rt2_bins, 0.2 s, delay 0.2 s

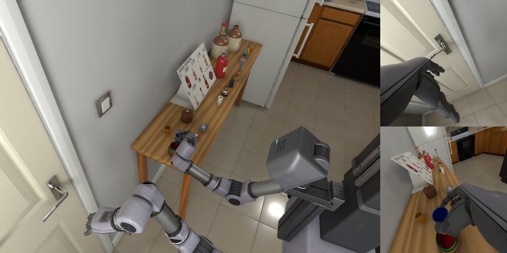R 597 -444 902, 68 -36 -64, -54 -84 -9, 23, tips 14 20 124, 23 71 126, 5 45 63, -12 42 56, -28 40 51. L 628 148 1061, 0 0 -100, -100 0 0, 96, tips 15 12 123, 26 -105 124, 5 -106 125, -16 -106 122, -40 -102 103. Base. Camera 352 398 1892, 16 -68 -72, -94 -32 9

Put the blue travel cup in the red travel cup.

0 129 130 126 128 128 128 233 129 128 128 128 128 128 128 128 128 128 128 128 128 129 128 128 128 128 128 128 128 0 128 128 128 128 128 128 128 128 128 128 128 128 128 128 128 128 128 128
